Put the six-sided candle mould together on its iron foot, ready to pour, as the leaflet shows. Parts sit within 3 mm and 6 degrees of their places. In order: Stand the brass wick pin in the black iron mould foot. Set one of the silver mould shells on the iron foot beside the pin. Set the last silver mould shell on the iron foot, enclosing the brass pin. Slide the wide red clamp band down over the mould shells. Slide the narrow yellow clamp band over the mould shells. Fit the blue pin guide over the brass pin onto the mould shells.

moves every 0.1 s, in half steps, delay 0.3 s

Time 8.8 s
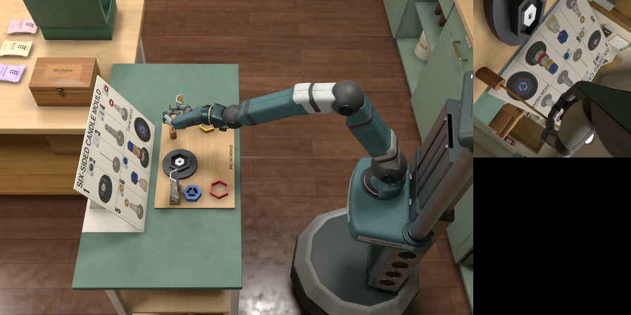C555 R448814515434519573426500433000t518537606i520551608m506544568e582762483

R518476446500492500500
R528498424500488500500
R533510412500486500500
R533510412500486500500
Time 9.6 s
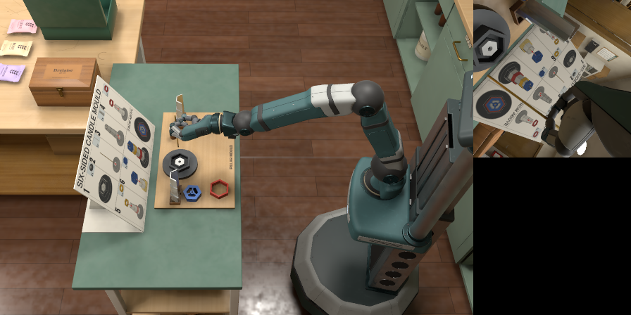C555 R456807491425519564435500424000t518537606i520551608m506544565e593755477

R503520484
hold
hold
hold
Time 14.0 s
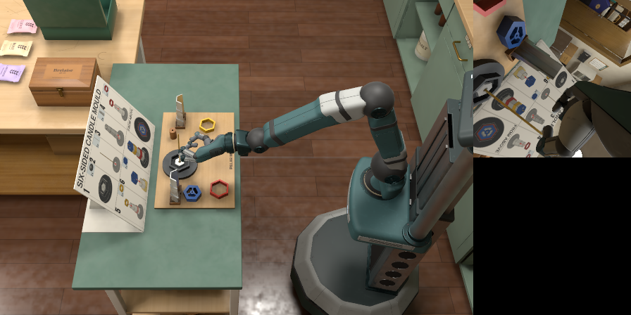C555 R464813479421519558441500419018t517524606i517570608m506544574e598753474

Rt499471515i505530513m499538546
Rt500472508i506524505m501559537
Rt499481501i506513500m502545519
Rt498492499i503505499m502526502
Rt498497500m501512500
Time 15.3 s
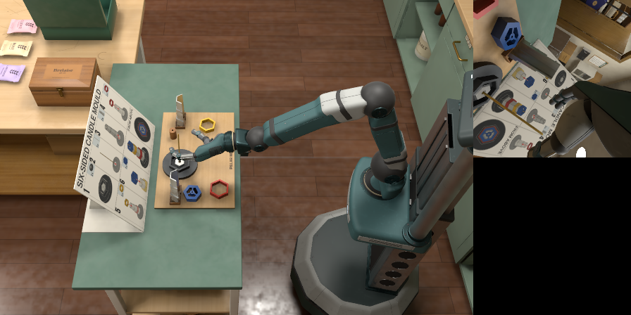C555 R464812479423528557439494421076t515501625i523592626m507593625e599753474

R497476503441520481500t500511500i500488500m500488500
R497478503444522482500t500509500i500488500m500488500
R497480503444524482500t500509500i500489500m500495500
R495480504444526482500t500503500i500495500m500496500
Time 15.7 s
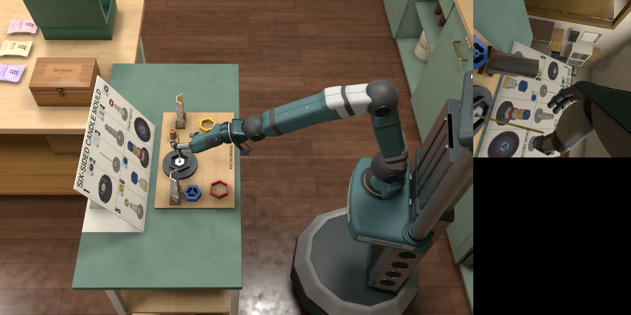C555 R464809479435558548428472436048t515516625i524580625m507578625e601752475

R496482506445528484500t500503500i500497500m500498500
R497482505446530484500t500501499m500497499
R497484505449530485500t500506499i500496499m500496499
R497486505453530486500t500502500i500499500m500499500
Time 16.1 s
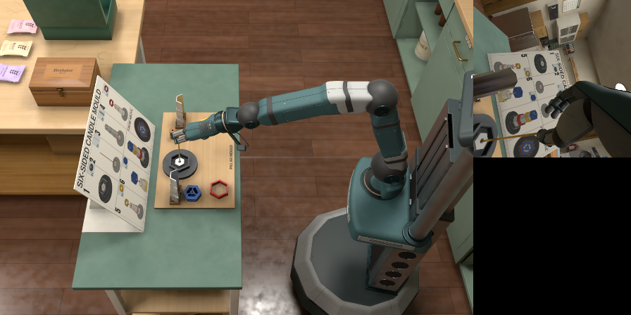C555 R464806479450582530415462464030t515524625i524569625m507569625e600753476

R497488505463524489500t500504500i500498500m500498500
R499492504475516493500t500499500i500501500m500502500
R499496503486508496500i500501500
Rt500498500
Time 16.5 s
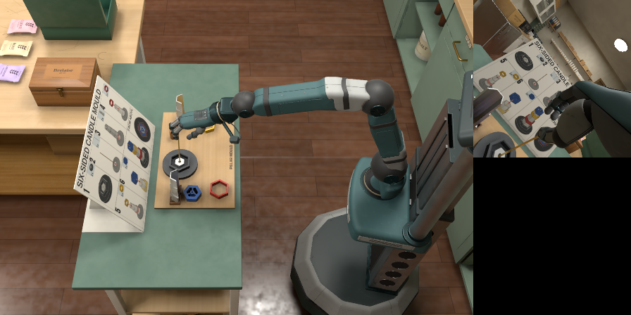C555 R464803479464593507407464497024t515528624i524566625m507566625e597754476

R500500500500500500500
hold
hold
R500496500
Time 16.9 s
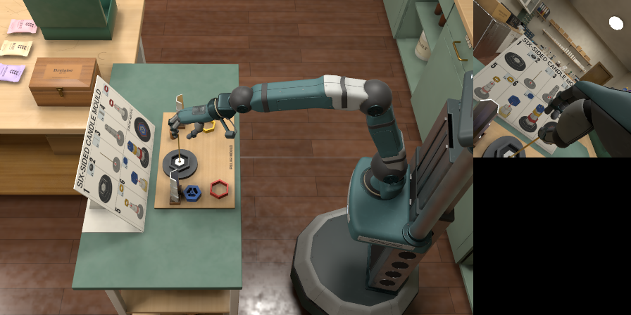C555 R464802479466594501406466505025t515527624i524567625m507568625e597754476

R500490500e500490500
R500482500e500480500
R501474502e500472500
R501468502e500466500
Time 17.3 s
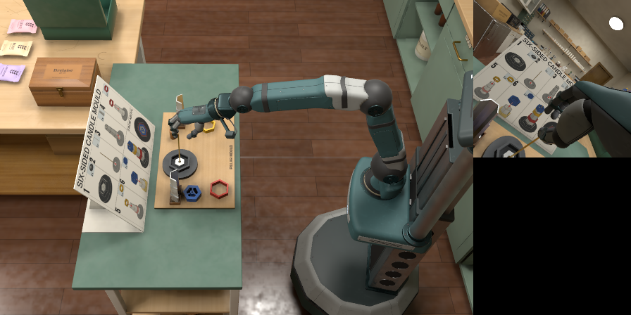C555 R464801479466594502406466505026t515527624i524567625m507568625e597753476

R500460500e500460500
R500454500e500456500
R500448500e500456500
R500446500e500456500
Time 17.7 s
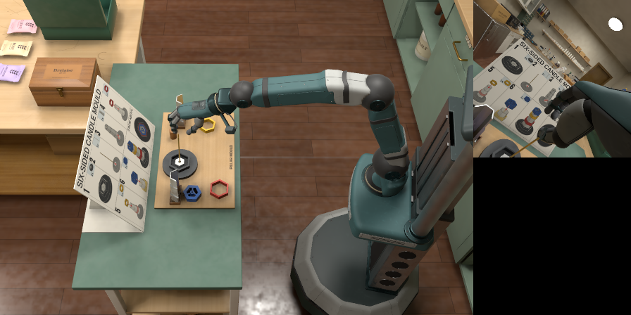C555 R464795479466594502406466505026t515527624i524567625m507568625e597746476

R500452500e500456500
R500454500e500456500
R500456500e500456500
R500456500e500456500
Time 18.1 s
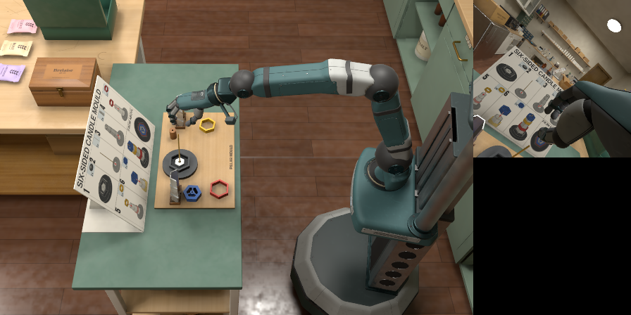C555 R464784479466594502406466505026t515527624i524567625m507568625e597737476

R500456500e500456500
R500458500e500456500
R500456500e500456500
R500458500e500456500
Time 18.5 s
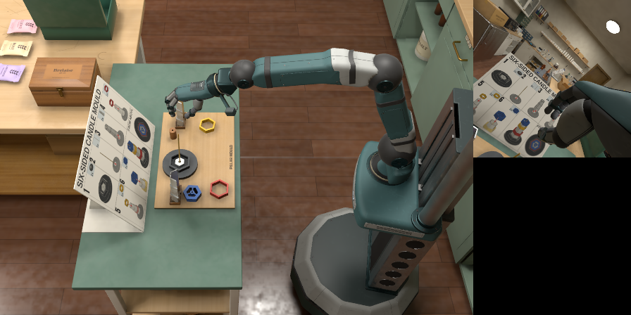C555 R464775479466594502406466505026t515527624i524567625m507568625e597728476

R500454500e500456500
R500456500e500456500
R500458500e500456500
R500456500e500456500
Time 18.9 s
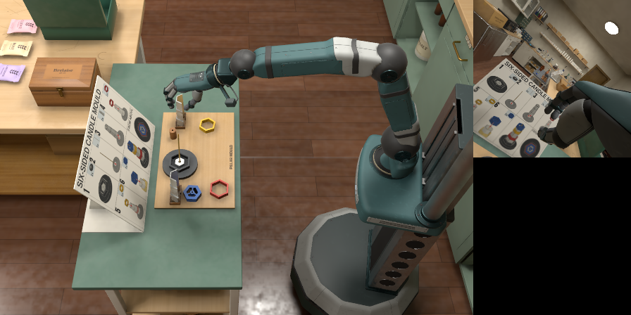C555 R464766479466594502406466505026t515527624i524567625m507568625e597719476

R500456500e500456500
R501458502e500456500
R501456502e500456500
R500456500e500456500
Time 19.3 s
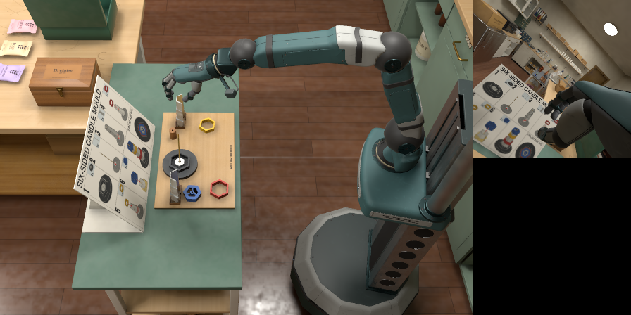C555 R464757479466594502406466505026t515527624i524567625m507568625e597710476

R500454500e500456500
R500454500e500456500
R500458500e500456500
R500458500e500456500
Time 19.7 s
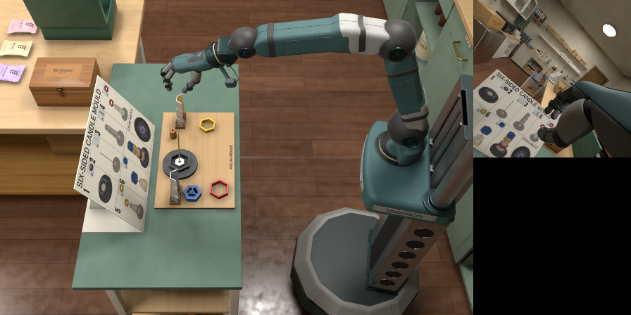C555 R464748479466594502406466505026t515527624i524567625m507568625e597701476

R500458500e500456500
R500454500e500456500
R500456500e500456500
R500456500e500456500
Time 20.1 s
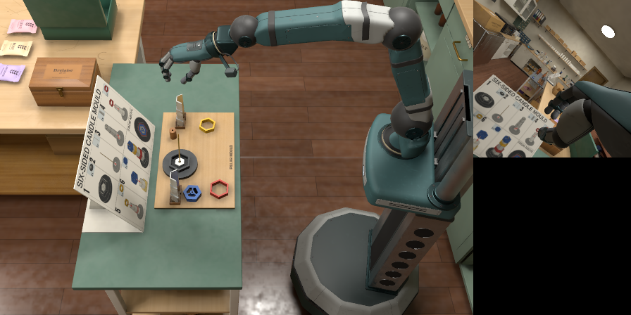C555 R464739479466594502406466505026t515527624i524567625m507568625e597692476

R500456500e500456500
R500456500e500456500
R500456500e500456500
R500458500e500456500
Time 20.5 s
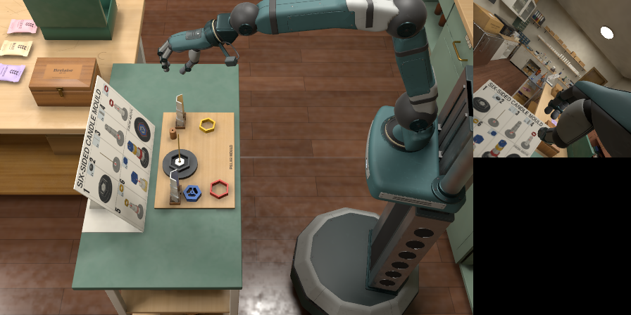C555 R464729479466594502406466505026t515527624i524567625m507568625e597682476

R500462500e500456500
R501468502e498456501
R501476502e500466500
R500484500e500480500
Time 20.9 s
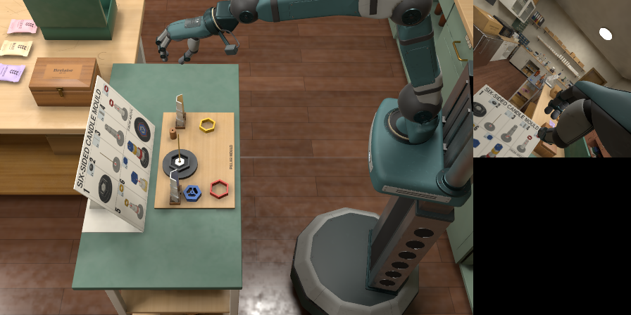C555 R464721479466594502406466505026t515527624i524567625m507568625e597673476

R500492500
hold
hold
hold
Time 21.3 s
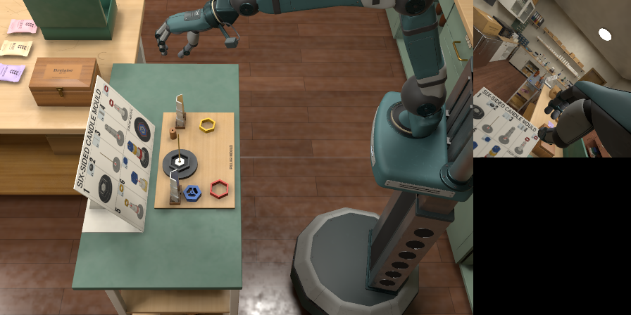C555 R464717479466594502406466505026t515527624i524567625m507568625e597668476

R500498500
hold
B502500504
B505500513
B510500526
R498500499 B515501538
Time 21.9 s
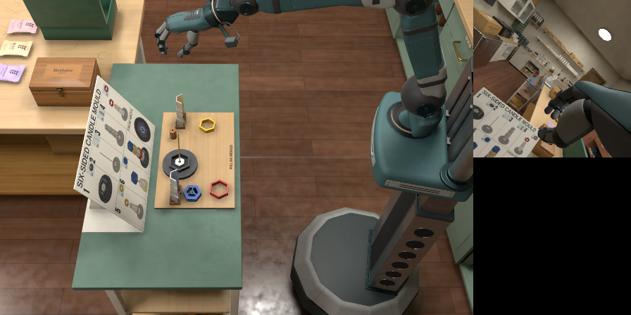C555 R464717479466594502406466505026t515527624i524567625m507568625e597669476

R499500496 B520501550
B524501559
R500500498 B527502567
B529502574
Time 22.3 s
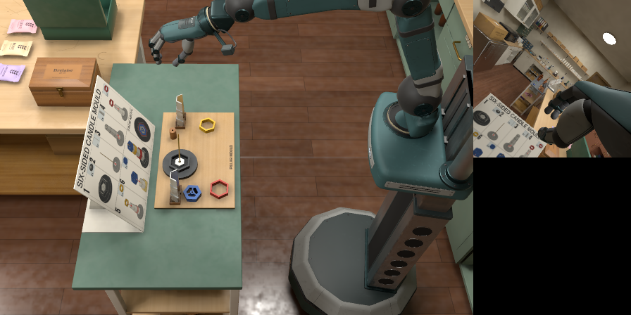C555 R459717465466594499406466497026t515527624i524567625m507568625e591669472

B531502578
R500500498 B532502580
B533503582
B532503580
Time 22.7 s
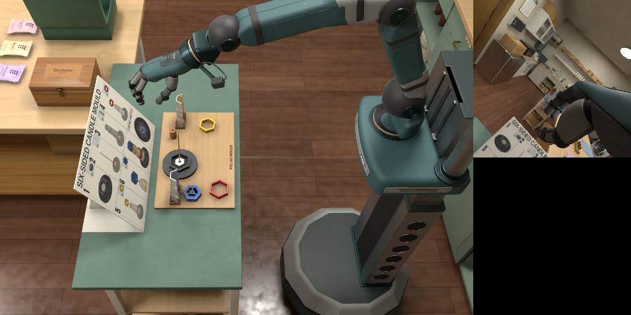C555 R453717430467594492409466478026t515527624i524567625m507568625e580668463

B531502575
B528502568
B525502563
B522501555
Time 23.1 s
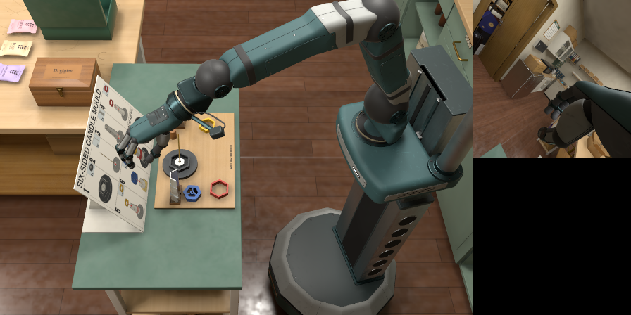C555 R454717387470594484416466457026t515527624i524567625m507568625e570669450

R502498501 B518501543
B513501533
B508501521
R501498503
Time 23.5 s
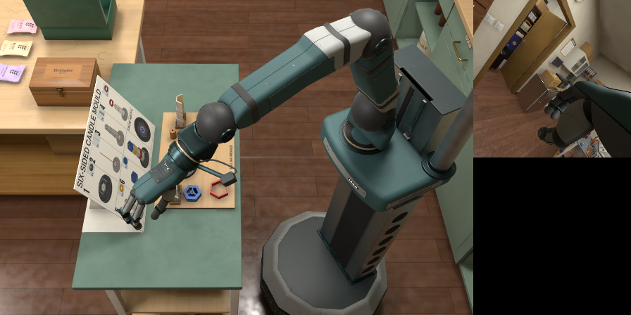C555 R462717357473594480425466444026t515527624i524567625m507568625e566669439

R500500504
hold
hold
hold
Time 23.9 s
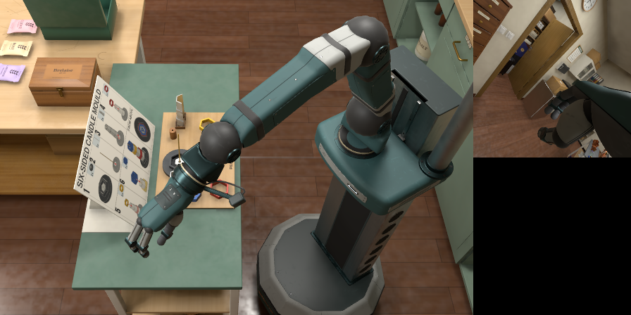C555 R465717349474594478428466440026t515527624i524567625m507568625e565669437

hold
hold
hold
E491500
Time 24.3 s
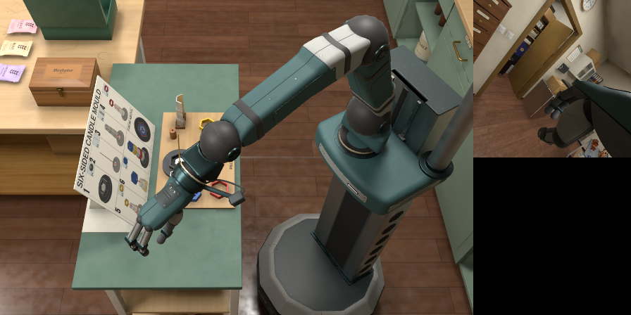C555 R465717350474594478427466440026t515527624i524567625m507568625e565668437

E467500
E434500
E400500
E375500
E364500
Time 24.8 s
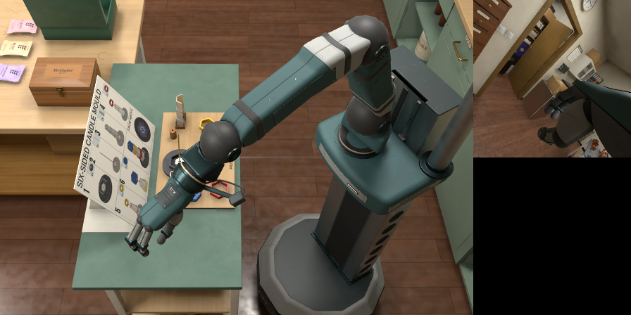C555 R465717350474594478428466440026t515527624i524567625m507568625e565668437

E370500
E391500
E426500
hold
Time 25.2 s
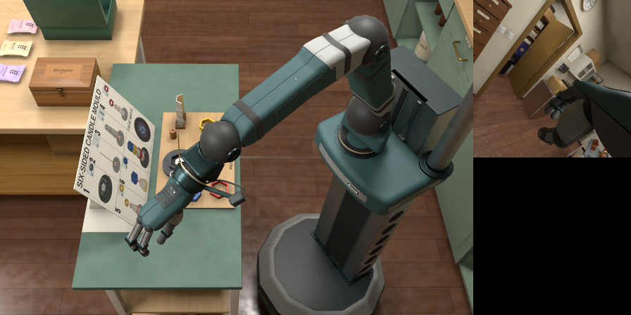C555 R465717350474594478428466440026t515527624i524567625m507568625e565668437

hold
hold
hold
hold
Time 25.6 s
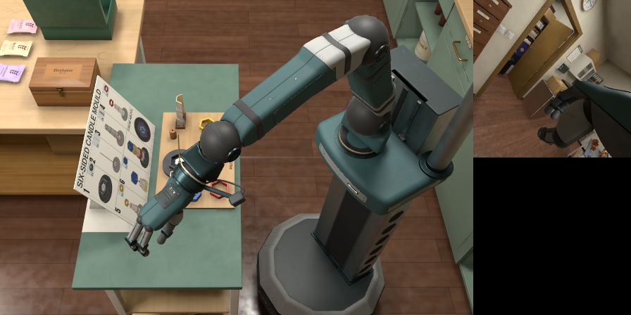C555 R465717350474594478428466440026t515527624i524567625m507568625e565668437

hold
R499502503
R499516516498502501500
R497532535497506504500
R496552558497508504500
R494566577496510506500
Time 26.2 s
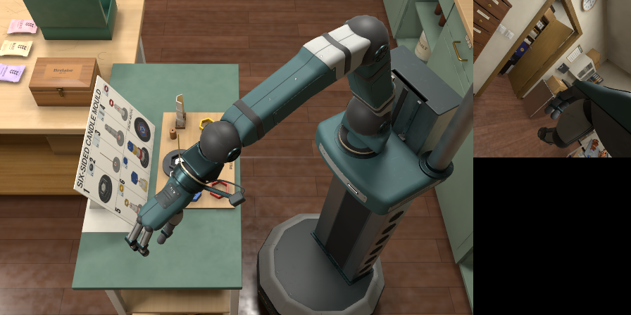C555 R465718351473594478427465441026t515527624i524567625m507568625e565668438

R491576585496512506500
R490578588496514506500
R490578588496514506500
R491578589497514508500
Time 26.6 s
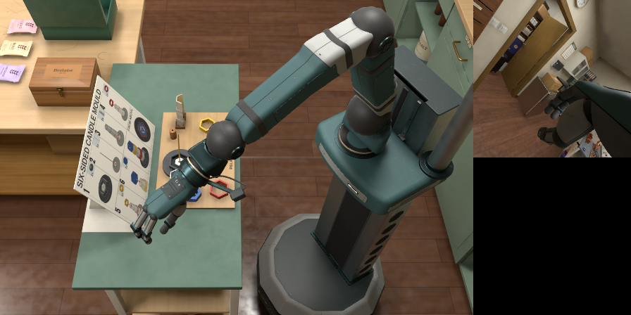C555 R464731365468592478425461447026t515527624i524567625m507568625e569666443

R491580589497514508500
R491580589496516506500
R488580589498516505500
R488578589501516502500
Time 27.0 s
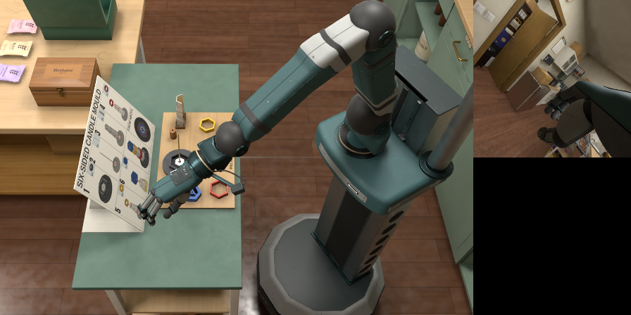C555 R462747382460589479422455456026t515527624i524567625m507568625e568666446

R488578589504516498500
R488578589504518494500
R487578589505518488500
R487578589507518483500
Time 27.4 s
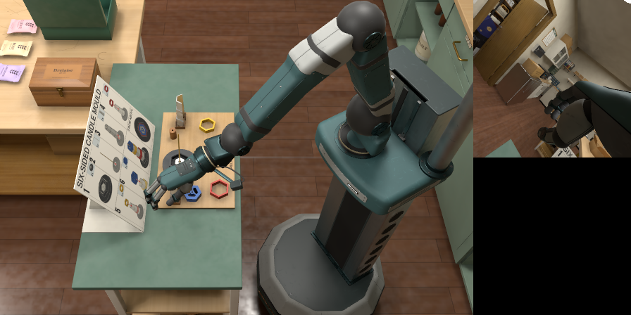C555 R460763400457589483419454465026t515527624i524567625m507568625e562668446

R487576589509518478500
R487576589508518476500
R487576589508518476500
R487578589506518477500
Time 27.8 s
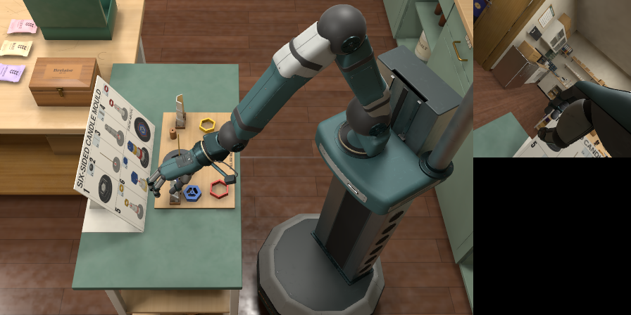C555 R459780418466594492410465474026t515527624i524567625m507568625e553671447

R485576590506518477500
R485576590505518475500
R486574588504518476500
R488568582503516479500
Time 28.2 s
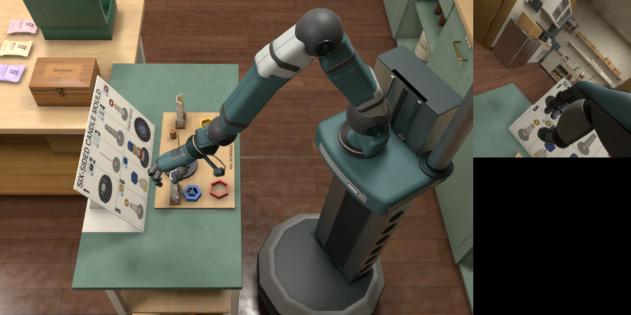C555 R457796436482598499403482485026t515527624i524567625m507568625e543677451

R492552564503512483500
R494534546501508488500
R497518526
hold
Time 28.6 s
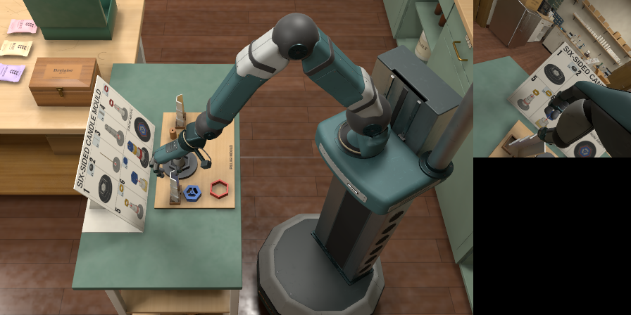C555 R455810451498600502400498496026t515527624i524567625m507568625e533684456

R500500504500500500500
hold
hold
R500500500
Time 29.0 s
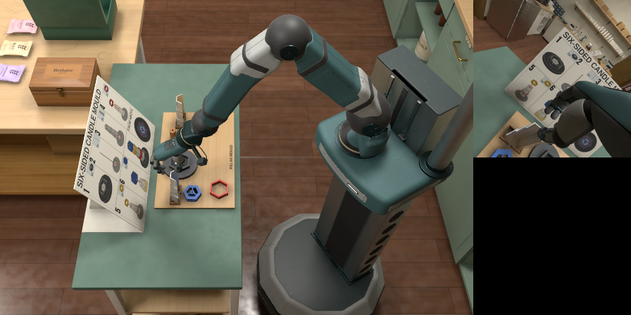C555 R455812454500600502400500498026t515527624i524567625m507568625e531685457

hold
R500510500
R500526500
R498538501t500501500
R497540499t500504500i500498500m500498500
R500538500t500501500i500499500m500500501
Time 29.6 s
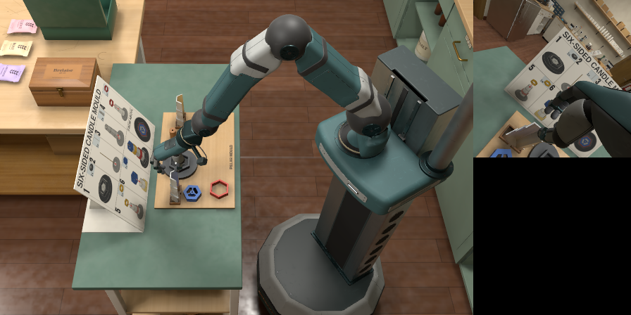C555 R455814455500600502400500498026t515527624i524567625m507568625e529687458

R502534499t500504500i500498500m500498500
R500524500t500501500m500499500
Rt500504499i500498499m500498499
Rt500501500i500499500m500499500
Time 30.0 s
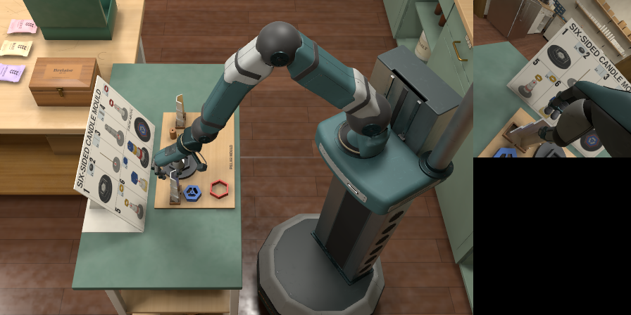C555 R455822454500600502400500498023t515529624i524566625m507567625e525692458

Rt500498500
Rt500502501i500497501m500496501
Ri500496500
Ri500495500m500495500
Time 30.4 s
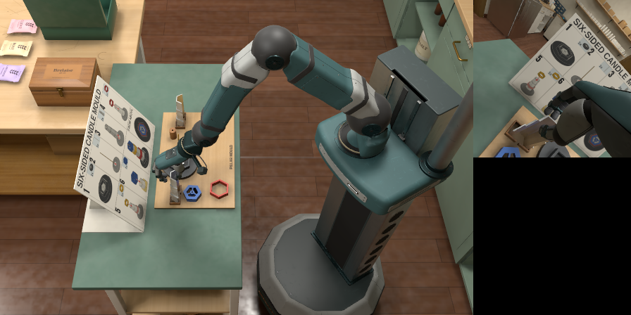C555 R455824454500600502400500498018t516531624i524564625m507565625e524693458

Rt500505500i500494500m500494500
Rt499505500i500495500m500494500
Rt499505500i500494500m500494500
Rt500505500i500494500m500494500
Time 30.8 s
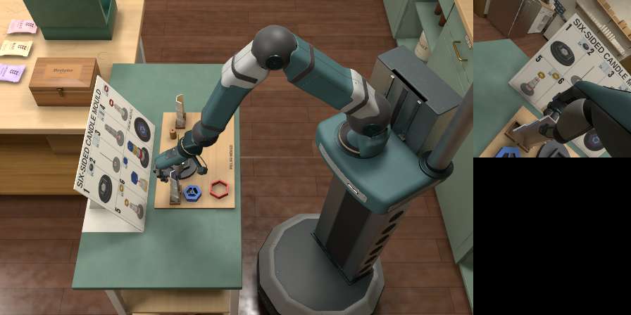C555 R455824454500600502400500498012t516533625i524560625m507561625e524693457

Rt500505500i500494500m500495500
Rt500502499i500498499m500499499
Rt501506498i499498498m500498498
hold
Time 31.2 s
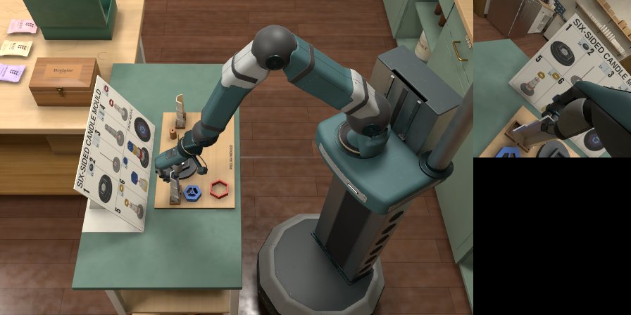C555 R454824454500600502400500498001t515538625i524554626m507554626e524693458

Rt501507498i499497499m499496499
Ri499496499
R500488500
R500470500
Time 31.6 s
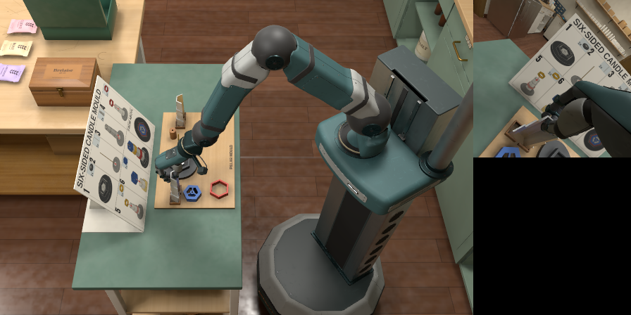C555 R454824454500600502400500498000t515539625i524554625m507554625e524693458

R496458511503498501500
R489458528507496501500
R478464554514492502500
R466474580522486504500
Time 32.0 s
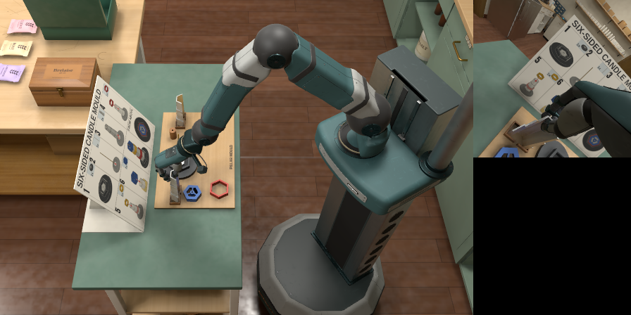C555 R454820455500600502400500498000t515539625i524553626m506553626e527690458

R458480595529482504500
R457484602530480503500
R463488588521490501500
R477498561502510499500
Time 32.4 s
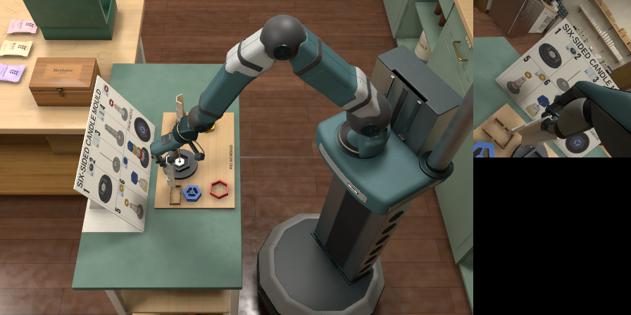C555 R449814467497599514400499490000t515539625i524553626m506553626e528689463

R489504532488520499500
R496506515486522498500
R499504507488516499500
hold
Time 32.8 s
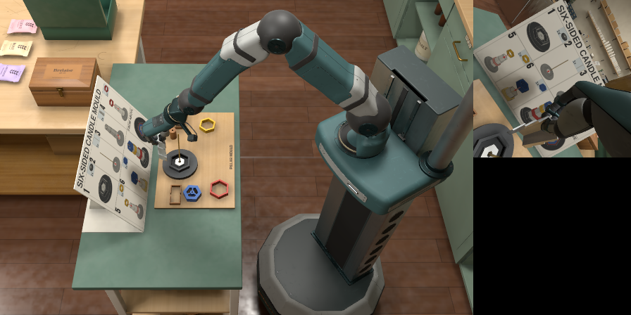C555 R443812483497597522401500489000t515539625i524553626m506553626e526691469

hold
hold
R510502493
R519504488500498500500
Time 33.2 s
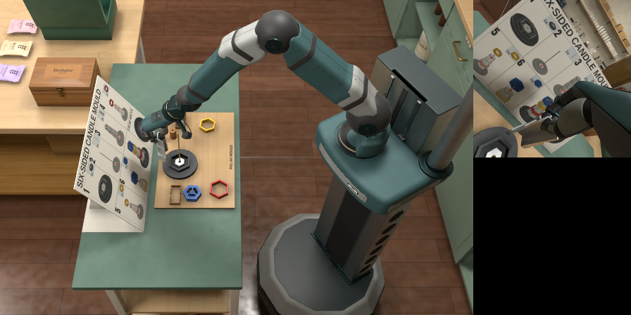C555 R443813484500599516400500498000t515539625i524553626m506553626e526692469

R522506487
R521504489500498500500
R519504493
R516500496t500507498m500496498
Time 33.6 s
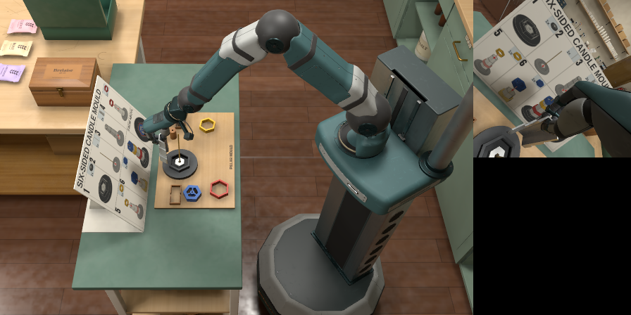C555 R445814482499599516400500497000t515539625i524553626m506553626e526691469

hold
hold
hold
R512500501
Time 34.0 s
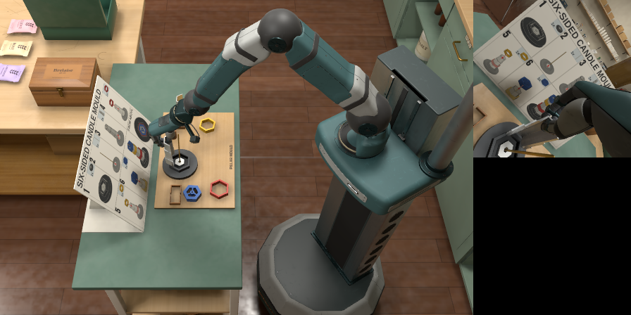C555 R448815481499599516400500497000t515539625i524553625m506553626e527690468

R521500501
R523500502
R516502501500500500500
R509508500
